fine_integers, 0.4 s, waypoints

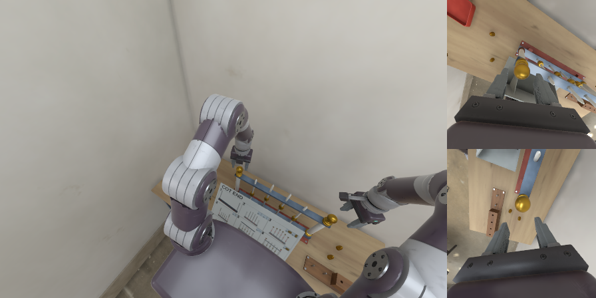R 440 -262 341, -2 -1 -100, 88 47 -2, 54. L 434 220 320, 1 0 -100, 29 -96 0, 54. Base. Camera 7 43 976, 55 36 -76, 55 -84 0
44010,-26185,34144,-16110,-26842,231,5398,43357,22018,32006,31063,4599,121,5408,0,0,0

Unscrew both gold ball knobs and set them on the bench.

43272,-22849,31944,-16750,-26499,104,5398,43404,21938,32027,31038,4699,172,5408,83,36,7
